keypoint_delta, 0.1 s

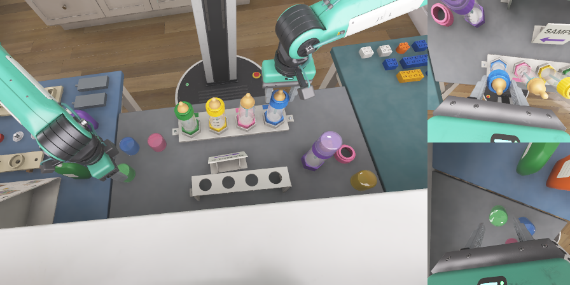R -332 596 186, 0 100 1, -58 0 82, 65. L 127 535 351, -1 100 -1, -100 -1 -1, 51. Base. Camera 672, -9 92 39, 100 9 0

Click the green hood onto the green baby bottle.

R500522500 L501502500510499520488499482 B500500500
